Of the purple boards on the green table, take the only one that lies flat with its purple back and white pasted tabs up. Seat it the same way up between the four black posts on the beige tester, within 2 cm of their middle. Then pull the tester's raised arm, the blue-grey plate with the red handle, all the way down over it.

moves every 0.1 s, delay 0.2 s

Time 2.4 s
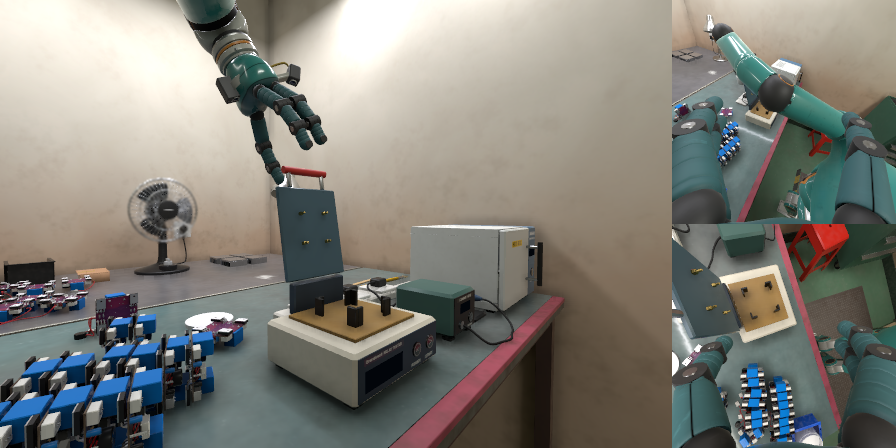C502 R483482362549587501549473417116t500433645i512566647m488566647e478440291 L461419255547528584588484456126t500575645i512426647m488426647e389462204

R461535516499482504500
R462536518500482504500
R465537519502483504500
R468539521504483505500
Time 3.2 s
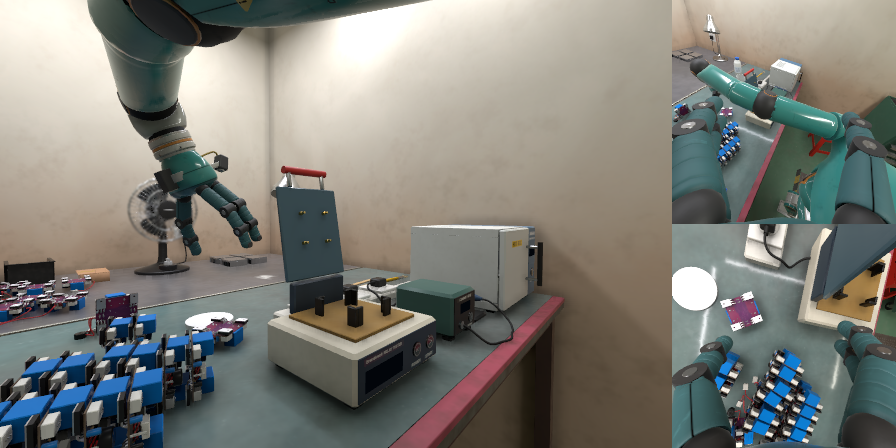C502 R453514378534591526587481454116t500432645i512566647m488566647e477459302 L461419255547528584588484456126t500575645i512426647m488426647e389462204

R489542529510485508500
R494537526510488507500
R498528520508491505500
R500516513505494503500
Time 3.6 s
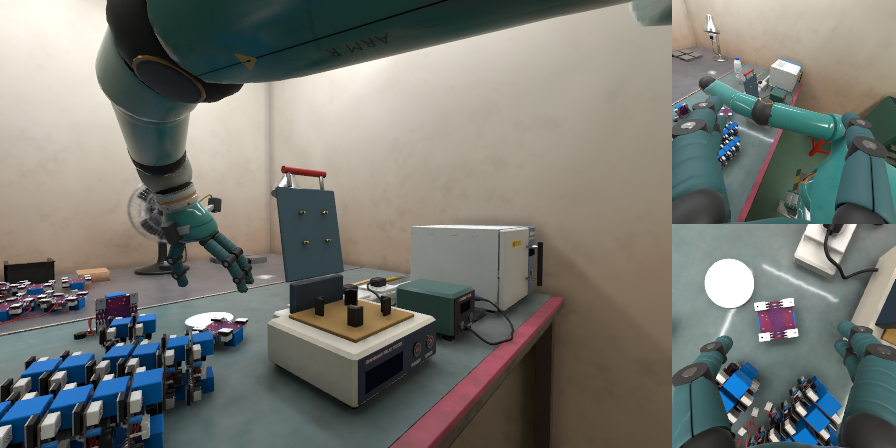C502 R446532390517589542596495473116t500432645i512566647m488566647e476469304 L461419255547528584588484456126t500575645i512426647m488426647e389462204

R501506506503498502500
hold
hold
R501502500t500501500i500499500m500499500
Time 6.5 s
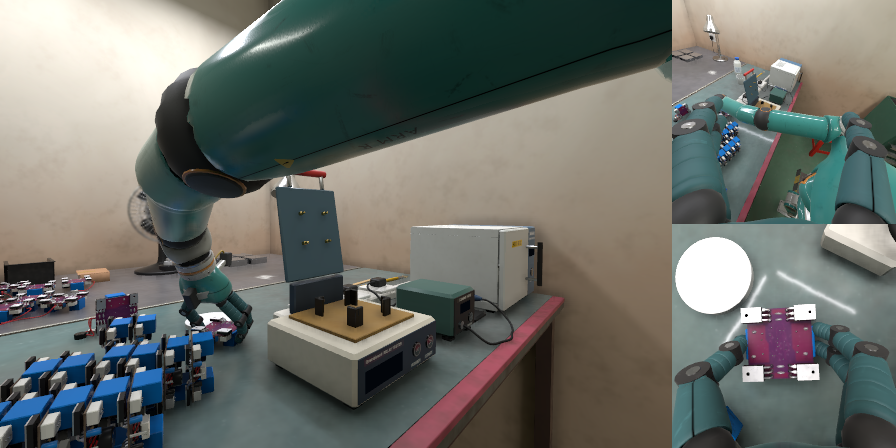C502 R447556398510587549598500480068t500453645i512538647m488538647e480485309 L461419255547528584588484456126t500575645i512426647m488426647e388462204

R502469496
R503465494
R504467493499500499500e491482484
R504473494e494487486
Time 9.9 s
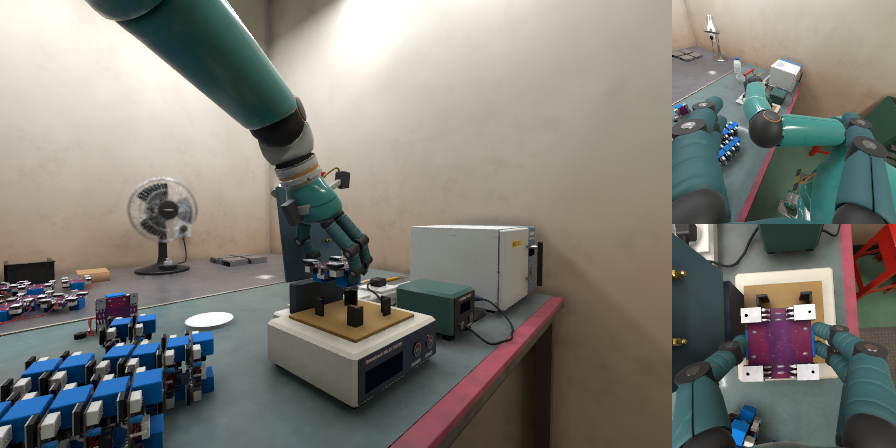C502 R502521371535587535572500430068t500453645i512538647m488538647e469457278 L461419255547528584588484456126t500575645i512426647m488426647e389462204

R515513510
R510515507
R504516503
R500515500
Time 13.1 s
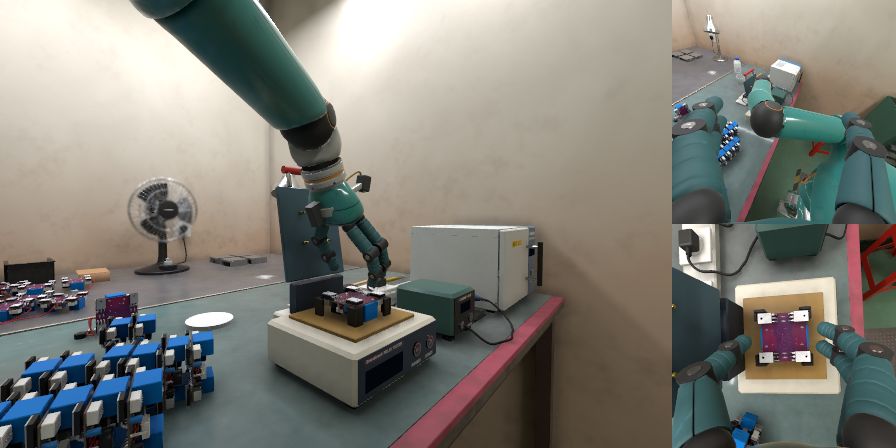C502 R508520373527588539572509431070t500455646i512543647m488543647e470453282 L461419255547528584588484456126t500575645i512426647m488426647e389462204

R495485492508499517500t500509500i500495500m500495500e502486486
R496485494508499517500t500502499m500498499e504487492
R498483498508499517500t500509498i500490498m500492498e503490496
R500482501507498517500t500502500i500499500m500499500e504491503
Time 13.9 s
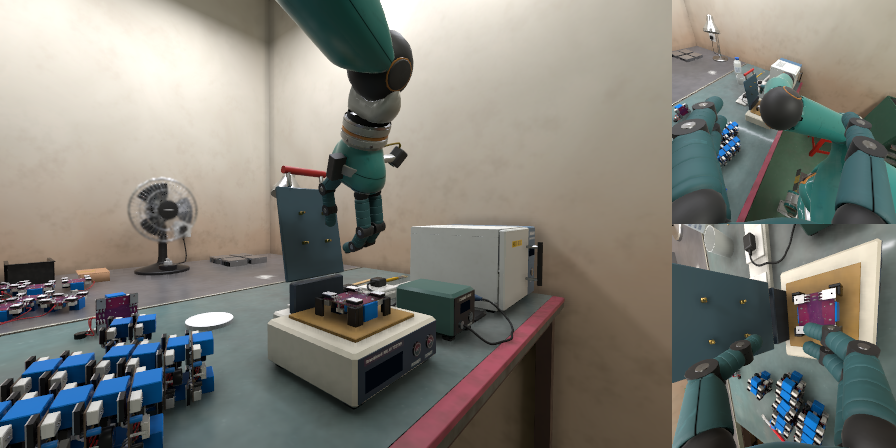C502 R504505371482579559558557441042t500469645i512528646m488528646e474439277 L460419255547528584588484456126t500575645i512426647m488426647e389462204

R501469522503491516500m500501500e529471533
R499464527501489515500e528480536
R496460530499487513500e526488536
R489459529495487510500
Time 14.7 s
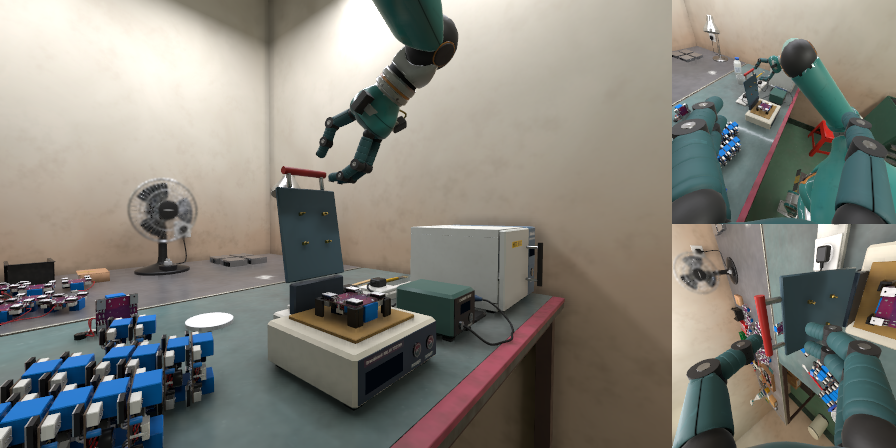C502 R498476390438565544547575455046t500467645i512531647m488531647e495423301 L461419255547528584588484456126t500575645i512426647m488426647e389463203

hold
hold
hold
R495504503t500504500i500495500m500496500
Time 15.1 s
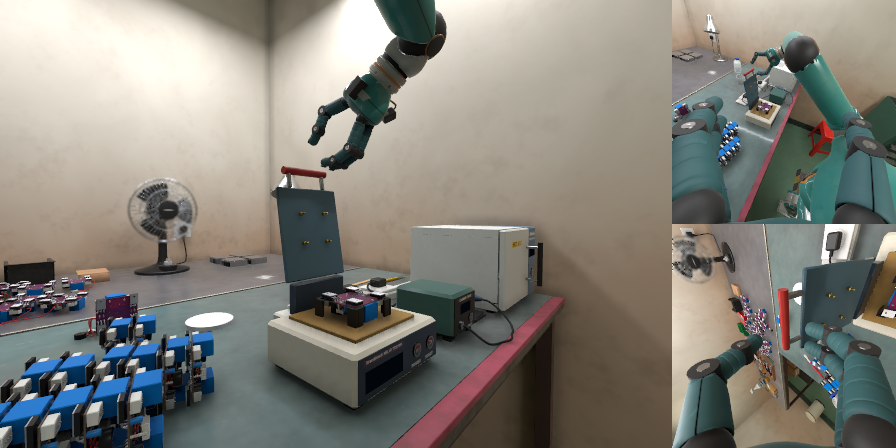C502 R495471392436566538549574454046t500467645i512531647m488531647e499422305 L461419255547528584588484456126t500575645i512426647m488426647e389463203

R490509506t500512500i500487500m500488500
R487513508t500512500i500487500m500488500
R486513508t500512500i500487500m500488500
R487512507t500503500i500498499m500498500
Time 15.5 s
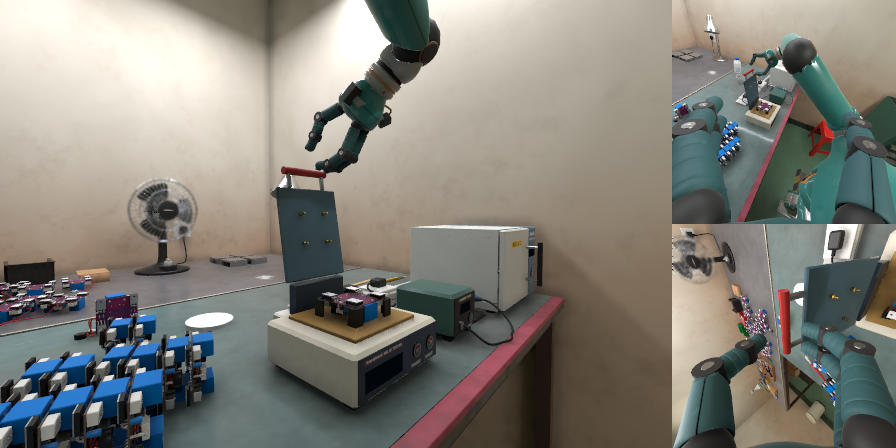C502 R493474394436566538549574454032t500475646i512524647m488524647e498423306 L461419255547528584588484456126t500575645i512426647m488426647e389463203

R488512507t500505498i500495498m500496498
R490510506501499501500t500503500i500496500m500496500
R492507505t500504500i500500501
R495504503500500500500t500503501i500502500m500501500
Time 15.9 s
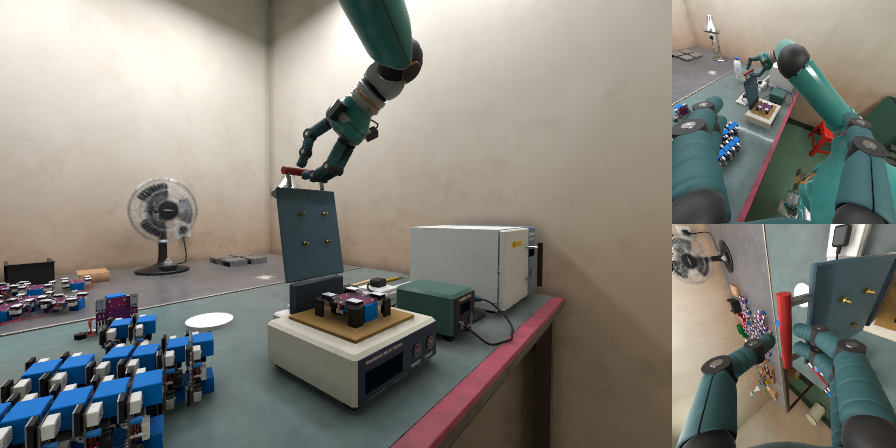C502 R487479397435566538549574454018t500483645i512518646m488517646e496427308 L461419255547528584588484456126t500575645i512426647m488426647e389463203

Rt500502499i500497499m500498499
Rt500508497i500490497m500493498
Rt500513494i500486495m500488496
R500500500t500513494i500488496m500488496
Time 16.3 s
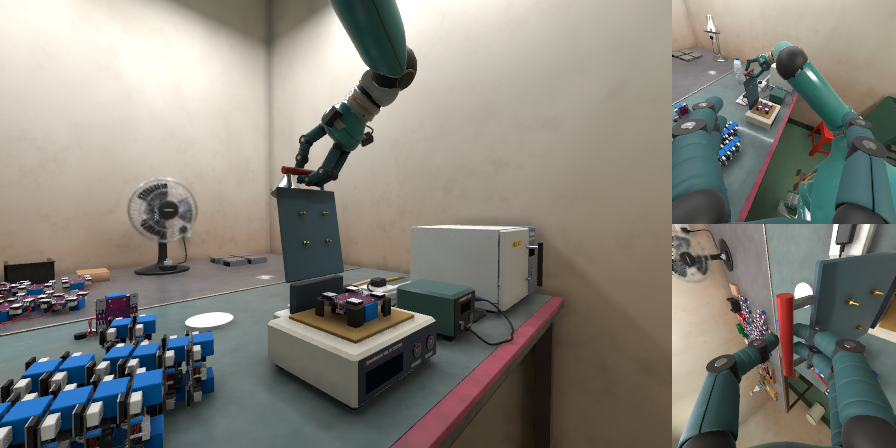C502 R486481398435566538549574454012t500486645i512515646m488516646e495429308 L461419255547528584588484456126t500575645i512426647m488426647e389463203

R501499499m500489496
R507498493t500512495
R515497486501500501500
R524499478501500502500e506486492
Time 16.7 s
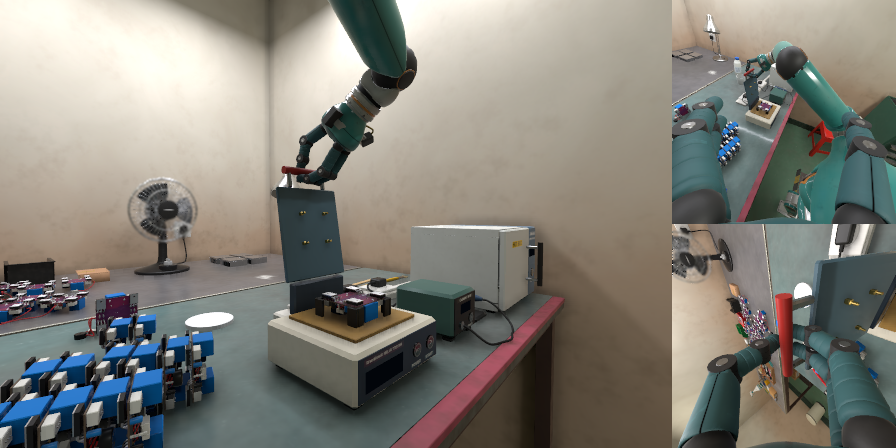C502 R486481397435566538549574454005t500489644i512510645m488513646e495429308 L461419255547528584588484456126t500575645i512426647m488426647e389463203

R530502473501499502500t500510495e508484492
R533506471501499502500t500508497
R532508471t500503499i500496499
R532512472501500501500t500500501i500498500m500495499
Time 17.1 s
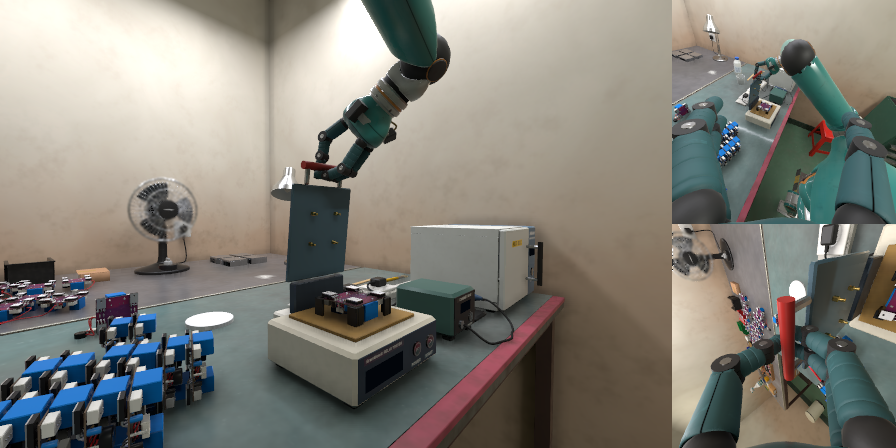C502 R496481388433564539547576456000t500494642i512507644m488511645e497424305 L461419255547528584588484456126t500575645i512426647m488426647e389462204

R532515472501499502500t500498502i500500501m500497500
R532519473501499502500t500497502i500501501m500498500e514496510
R531522474t500497501i500501500m500498499e515498513
R529526475501499501500t500497501i500501500m500499499
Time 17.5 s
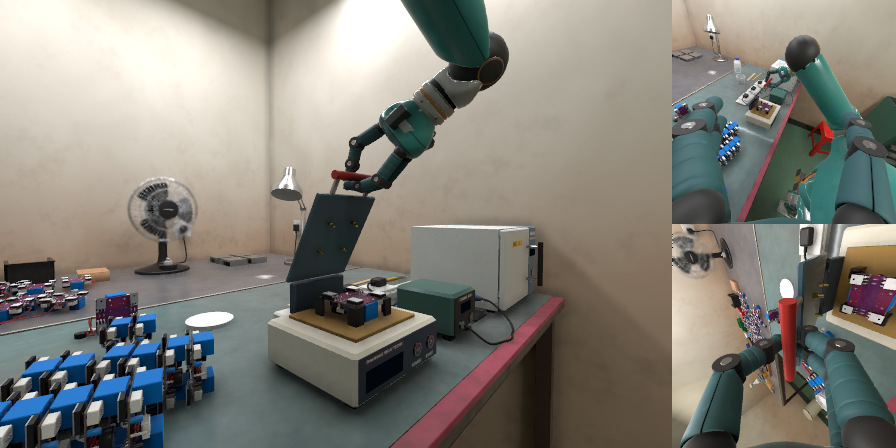C502 R509487376431561540545579458000t500493643i512507646m488512647e500421305 L460419255547528584588484456126t500575645i512426647m488426647e389462203

R526529477501499502500i500501500m500499499
R524533479t500499500
R522536482500500501500m500498499
R518538485501500501500m500498499
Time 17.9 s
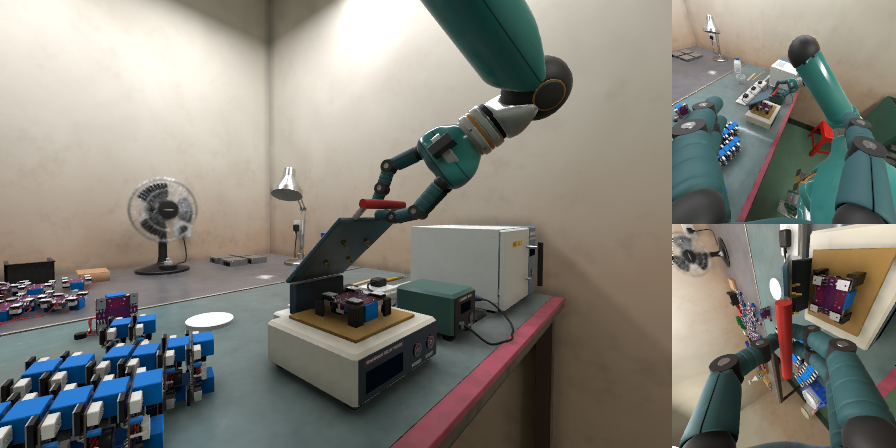C502 R520499366429558540543581460007t500488645i512510647m488514647e506422312 L461419255547528584588484456126t500575645i512426647m488426647e389462203

R515540487501499502500t500501500m500499500e522523530
R513541490501499502500e522524529
R510539493t500502499e519526525
R506533496501500501500i500499499
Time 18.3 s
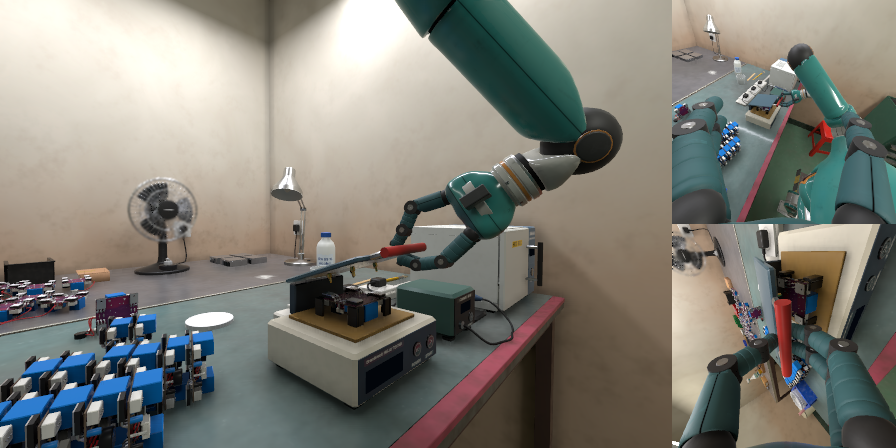C502 R526515360428555541541582461010t500486646i512512647m488514647e514430325 L460419256547528584588484456126t500575645i512426647m488426647e389462204

R504527498m500499499
R504520498
R504515498t500504498i500498499
R504510498t500507498i500496499m500496499
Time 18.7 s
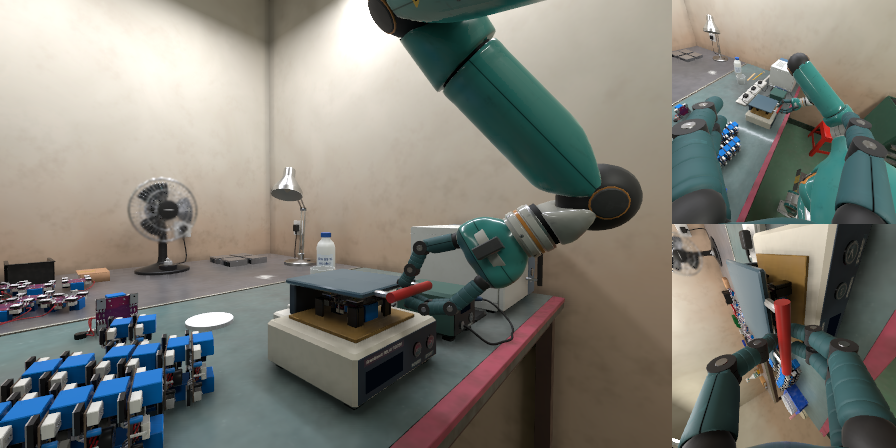C502 R528528358426554541540584463011t500485646i512512647m488514647e521440333 L460419255547528584588484456126t500575645i512426647m488426647e389462203

R503506499t500513496i500494498m500494498
Rt500519493i500492497m500491497
Rt500520493m500493497
Rt500518493i500497499m500496498
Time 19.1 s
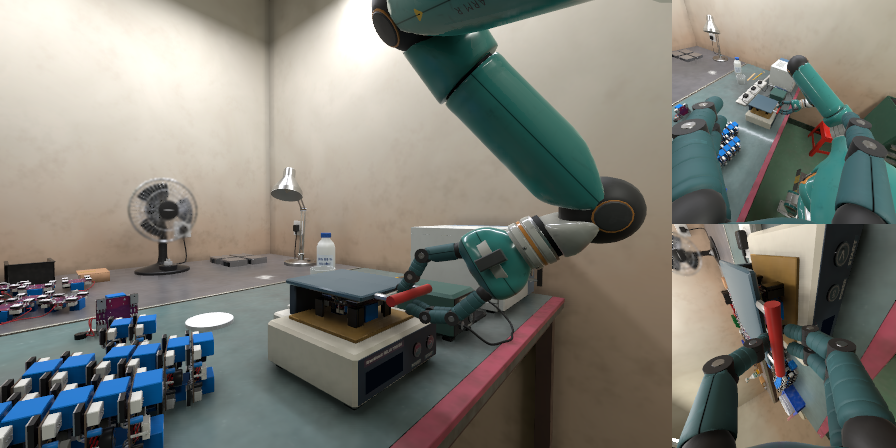C502 R529530358426553542540584463011t500480647i512507645m488509645e522443335 L460419255547528584588484456126t500575645i512426647m488426647e389463204

R502504499t500511496i500504501m500503500
R501503499500500500500t500498498i500516503m500514502
R501503499t500490498i500523502m500519502
R500502500t500489499i500520502m500519502
R499500500t500491499i500512500
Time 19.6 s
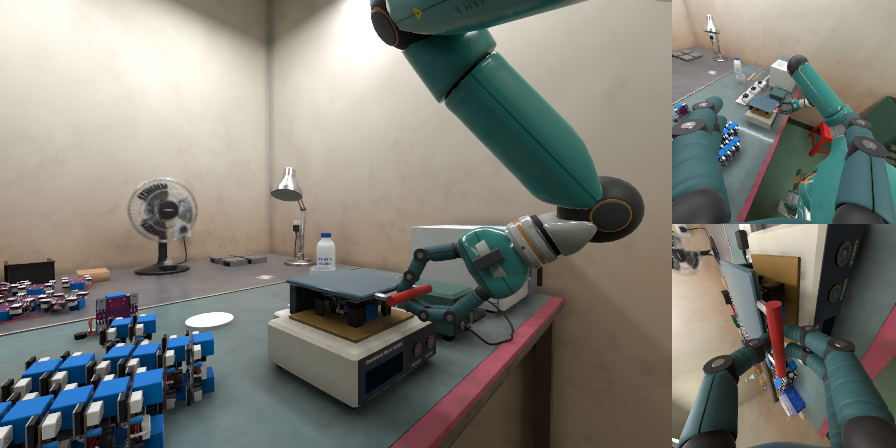C502 R528530358426553542540584463013t500480646i512509645m488511645e522443335 L460419255547528584588484456126t500575645i512426647m488426647e389463204

R499497500t500496500
R504493497t500499500m500502500
R510487495t500501500i500501500
R517482491
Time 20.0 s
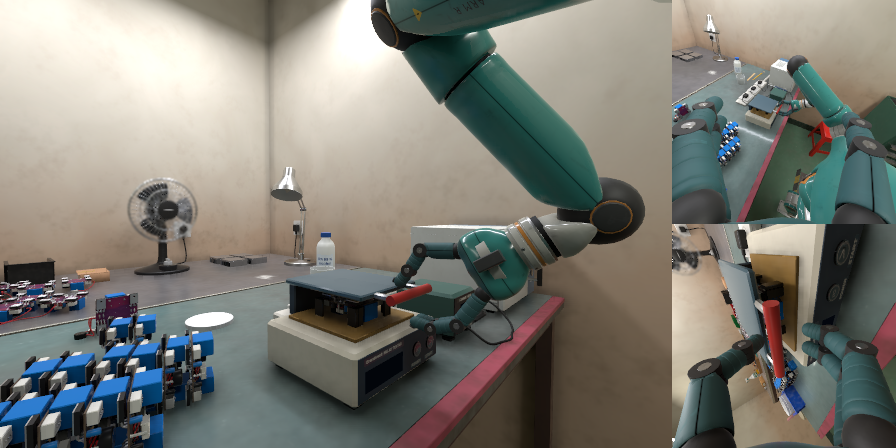C502 R528530358426553542540584463042t500469645i512528646m488529647e522443335 L461419255547528584588484456126t500575645i512426647m488426647e389462204

R523480489e519485499
R528481489e533477498
R530483491e539475496
R525487493e534480495
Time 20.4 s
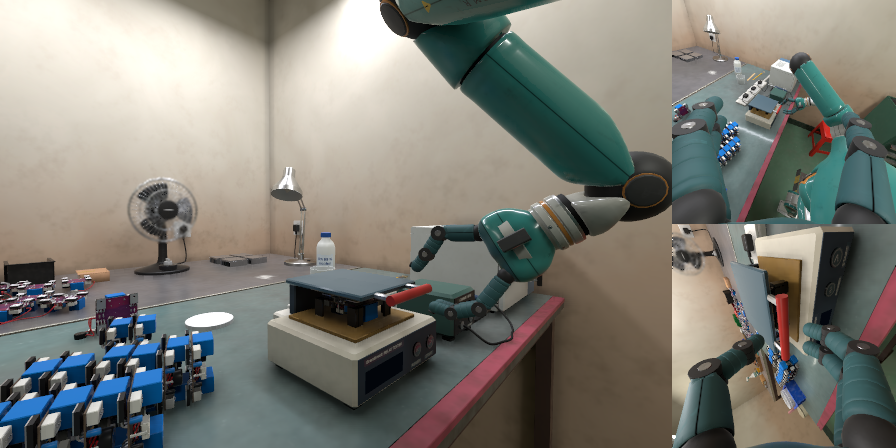C502 R535523355426553542540584463042t500469645i512529646m488529647e526439334 L460419255547528584588484456126t500575645i512426647m488426647e389462203

R517492495e526485495
R508496498e514493497
R503499500
hold
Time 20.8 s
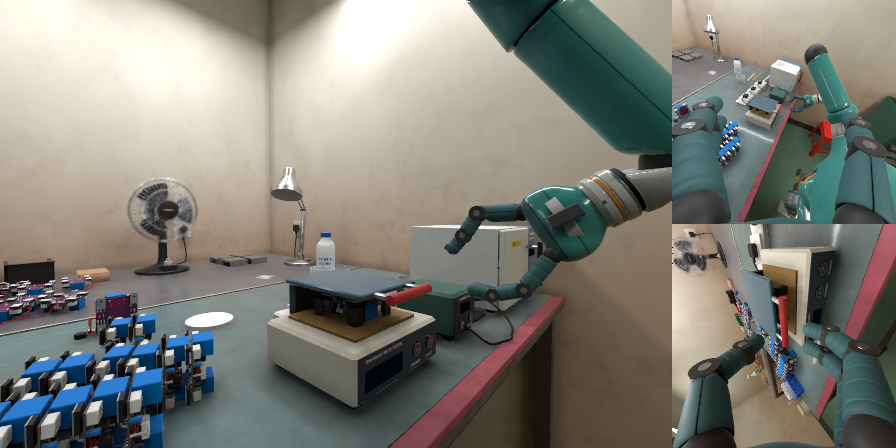C502 R545517351426553542539584463042t500469645i512529646m488529647e539430332 L461419255547528584588484456126t500575645i512426647m488426647e388462203

R500500500
hold
hold
hold
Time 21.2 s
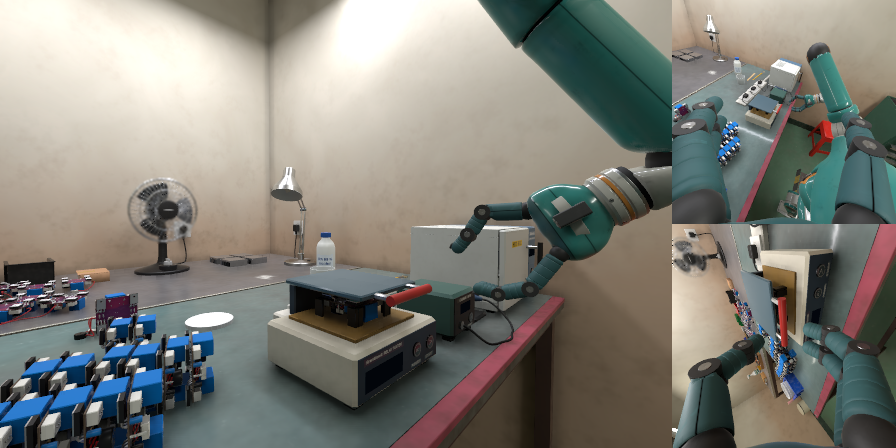C502 R546517351426553542539584463042t500469645i512529646m488529647e541430332 L461419255547528584588484456126t500575645i512426647m488426647e389463203

hold
hold
hold
hold
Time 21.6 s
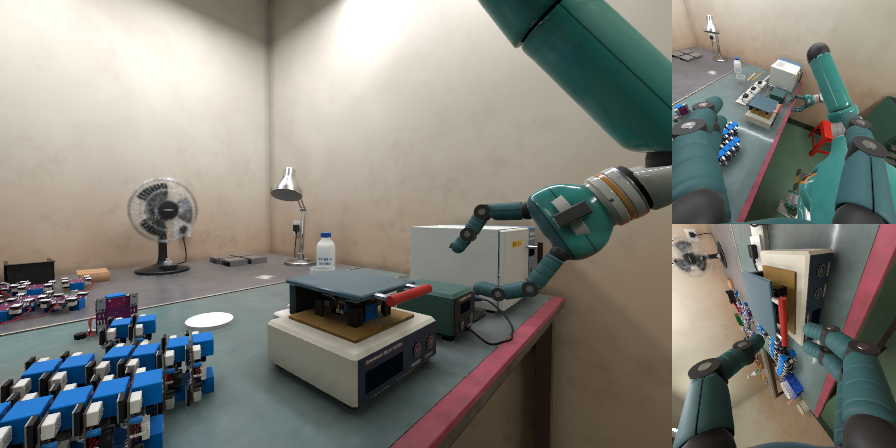C502 R546516351426553542539584463042t500469645i512529646m488529647e541430332 L461419255547528584588484456126t500575645i512426647m488426647e389462203

hold
hold
hold
hold
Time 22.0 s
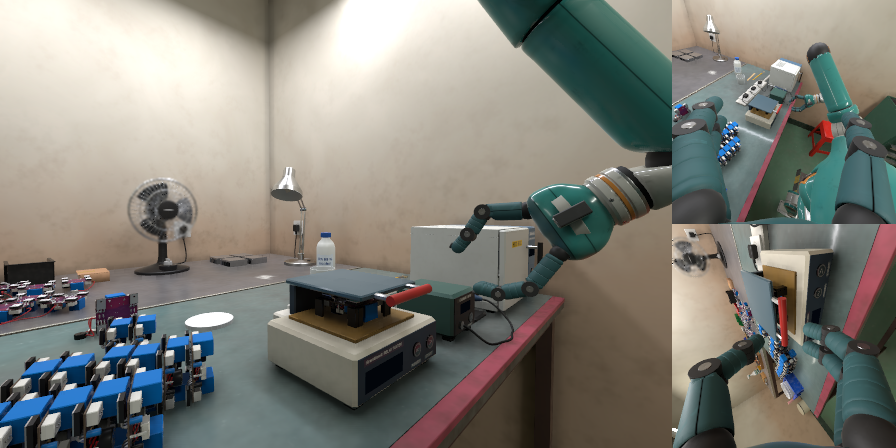C502 R546516351426553542539584463042t500469645i512529646m488529647e541430332 L461419255547528584588484456126t500575645i512426647m488426647e389462203

done
